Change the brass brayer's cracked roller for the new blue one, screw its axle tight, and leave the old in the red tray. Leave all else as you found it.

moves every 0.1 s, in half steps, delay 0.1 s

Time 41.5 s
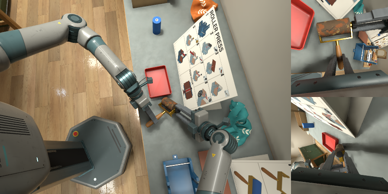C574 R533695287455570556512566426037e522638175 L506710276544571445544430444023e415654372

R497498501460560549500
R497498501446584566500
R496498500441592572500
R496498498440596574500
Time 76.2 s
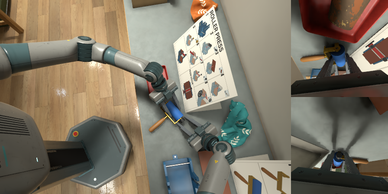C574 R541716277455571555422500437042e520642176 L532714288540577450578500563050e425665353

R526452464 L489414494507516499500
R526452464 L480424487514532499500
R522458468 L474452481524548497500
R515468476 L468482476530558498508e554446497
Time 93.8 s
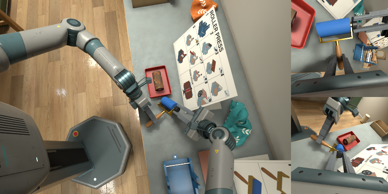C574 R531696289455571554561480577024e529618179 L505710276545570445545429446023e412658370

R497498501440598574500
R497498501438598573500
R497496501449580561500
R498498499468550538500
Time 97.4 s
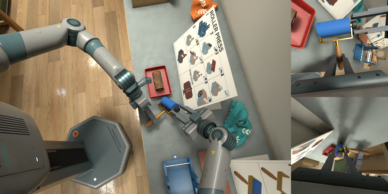C574 R532696289455571554436517425037e523636177 L505710276545571445545429446023e412658370

R496498498563402425500
R497498501560402426500
R498498499559410429500
R497496501541436449500
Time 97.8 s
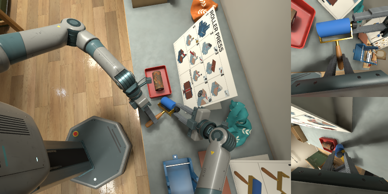C574 R532696289455571554500561421037e521639177 L505710276545571445545429446023e412658370

R497498501521466473500
hold
hold
hold
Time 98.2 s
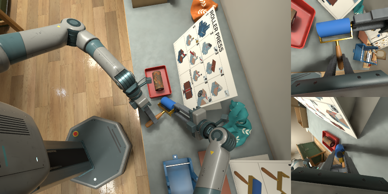C574 R532696289455571554519567428037e521640177 L505710276545571445545429446023e412658370

R496496498500500500463
hold
hold
R497498501
R497498501498504504500
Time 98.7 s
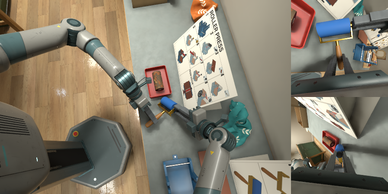C574 R531696289455571554519567428024e521640177 L505710276545571445545429445023e412658370

R497498501480530524500
R497498501461562547500
R497496501446584566500
R497496501441594572500e512476504
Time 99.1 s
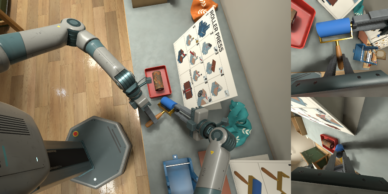C574 R531696289455571554493558419024e521640177 L505710276545570445545429446023e412658370

R497496501440596574500
R498496499438596573500
R496496498438596573500
R498498499438598573500
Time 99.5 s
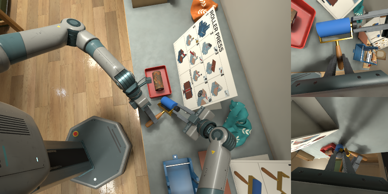C574 R531696289454571554432511428024e523636177 L505710276546570446545429446023e412658370

R497498501440598574500
R497498501440598574500
R497496501440598574500
R497496501438596573500
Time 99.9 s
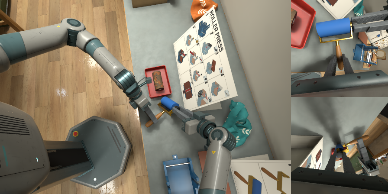C574 R531696289455571554411458481024e524632177 L505710276545571446545429446023e412658370

R497496501438596573500
R497498501438596573500
R497498501438598573500e510472510
R498498499438598573500
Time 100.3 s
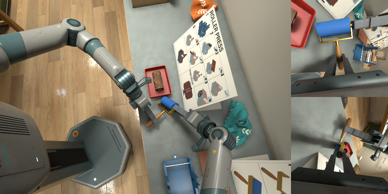C574 R531696289454571554445430546024e526629177 L505710276545570446545429446023e412658370

R498496499438598573500
R498498499440598574500
R497498501440598574500
R497498501440598574500e512464516
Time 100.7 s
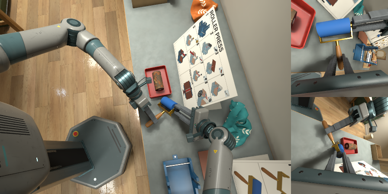C574 R531696289455571554522450584024e528622178 L505710276545571445545429446023e412658370

R497496501438596573500
R497496501438596573500
R497498501438596573500
R497498501438598573500
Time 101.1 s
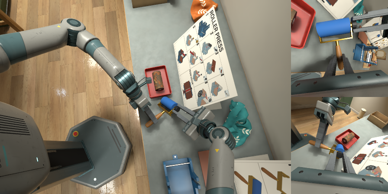C574 R531696289455571554577501564024e530615180 L505710276545571445545429446023e412658370

R497498501438598573500
R498498499441592571500
R498498499459566551500
hold
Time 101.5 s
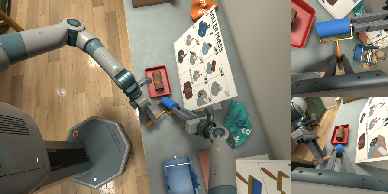C574 R531696289454570554587548510024e531610182 L505710276545571445545429446023e412658370

hold
hold
hold
R497498501500500500513
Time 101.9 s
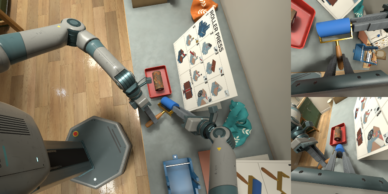C574 R531696289454570554585552504024e531609182 L505710276545570445545429446023e412658370

hold
hold
hold
R496498500503496495500
R496498500520468475500
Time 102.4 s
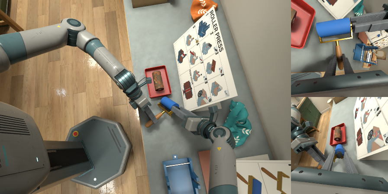C574 R531696289454570554585552504037e531609183 L505710276545571445545429446023e412658370

R496498498539438453500
R498498499553416435500
R498498499559408428500
R497496501561404424500
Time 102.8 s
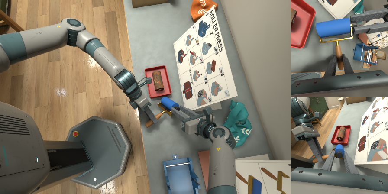C574 R531696289454571554588529536037e530613181 L505710276545571445545429446023e412658370

R497498501561404424500
R497496501563404425500
R498498499562404427500
R498498499562404427500
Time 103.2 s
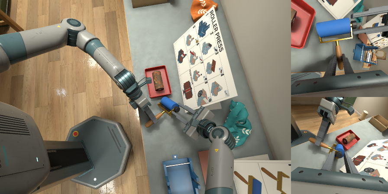C574 R531696289455571554555474580037e529619179 L505710276545571445545429446023e412658370

R498498499560404426500
R497498501561404424500
R496498500561404424500
R496498500563404425500
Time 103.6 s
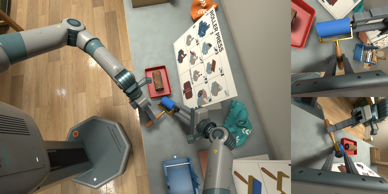C574 R531696289455571554487435575037e527625178 L505710276545571445545429446023e412658370

R497496501562404427500
R497498501562402427500
R497498501560402426500e493520508
R497498501561404424500
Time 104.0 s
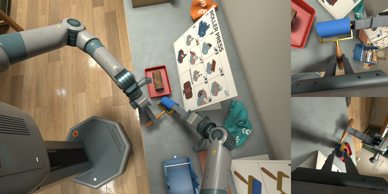C574 R531696289455571554428435524037e525630177 L505710276545571445545429446023e412658370

R497498501561404424500
R496498500562404427500
R497498501562402427500
R497498501562402427500
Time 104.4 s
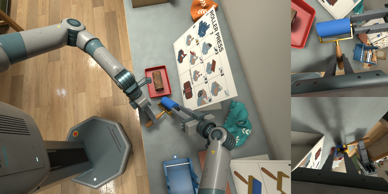C574 R531696289455571554412476459037e524633177 L505710276545571445545429446023e412658370

R498498499561404424500
R496498498561404424500
R496498498561404424500
R497496501560402426500
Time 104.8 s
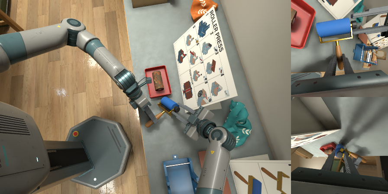C574 R531696289455571554450531419037e522638177 L505710276545571445545429446023e412658370

R497498501559408429500
R497498501541434449500
hold
R497498501507488490500
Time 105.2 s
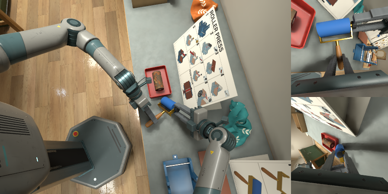C574 R531696289455571554513566426037e521641177 L505710276545571445545429446023e412658370

hold
hold
R497496501500500500463
hold
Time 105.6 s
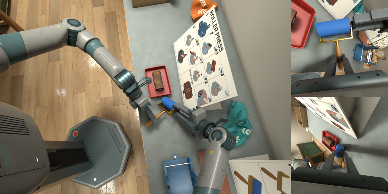C574 R531696289455571554520567429037e521641178 L505710276545571445545429446023e412658370

hold
hold
R496498498495506504500
R496498498480532524500e505488503
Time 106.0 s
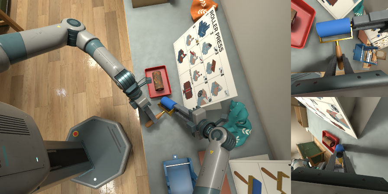C574 R531696289455571554519567428024e521641178 L505710276545570445545429446023e412658370

R498498499461562547500
R497496501447584565500
R497498501441594572500
R497498501440596574500
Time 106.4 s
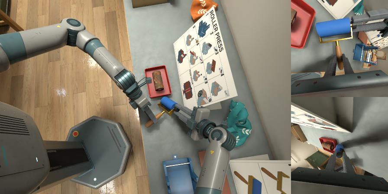C574 R531696289455571554467543416024e522638177 L505710276545570446545429446023e412658370

R497496501440596574500
R498496499440598574500
R498496499438598573500
R498496499438598573500
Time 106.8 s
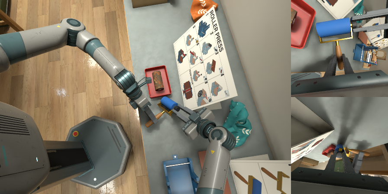C574 R531696289455571554422497438024e523636177 L505710276545571446545429446023e412658370

R497498501440596574500
R497498501440596574500e511474506
R497498501440598574500
R497496501437598575500
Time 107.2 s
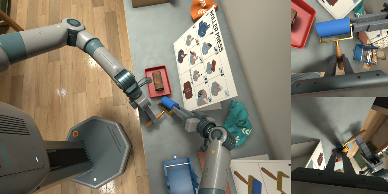C574 R531696289455571554418443506024e525631177 L505710276545571446545429446023e412658370

R497496501437598575500
R497496501438596573500
R497498501440596574500
R498496499440596574500
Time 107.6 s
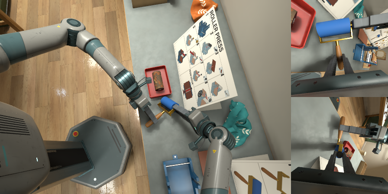C574 R531696289455571554469430565024e527626178 L505710276545571446545429446023e412658370

R498498499440598574500
R498496499438598573500
R497498501438596573500
R497496501438596573500
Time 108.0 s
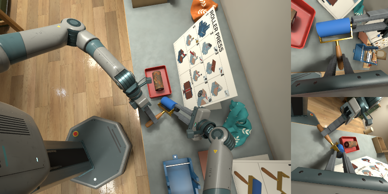C574 R531696289455571554538461583024e528621178 L505710276545571446545429445023e412658370

R497498501440596574500e511464517
R497498501438598573500
R497498501438598573500
R497496501438598573500
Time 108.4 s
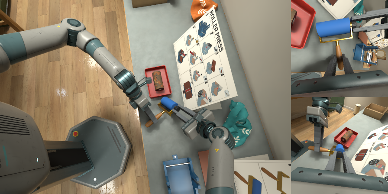C574 R531696289455571554584515551024e530615180 L505710276545570445545429446023e412658370

R497498501441592571500
R498498499459566551500
hold
hold
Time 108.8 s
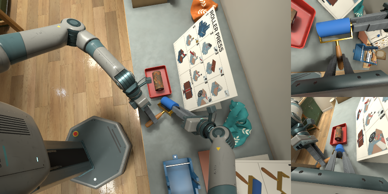C574 R531696289454570554586550507024e531611182 L505710276545571445545429446023e412658370

hold
hold
R497496501498500499513
hold
hold
